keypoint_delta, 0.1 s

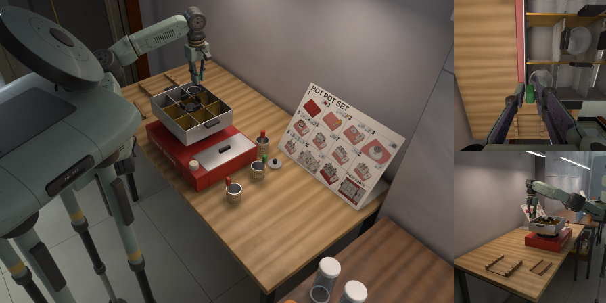R -116 834 1332, 0 100 0, -79 0 -61, 20. Base. Camera 1080, 0 68 73, 100 0 0

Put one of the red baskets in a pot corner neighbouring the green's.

R500500500504500503496500497
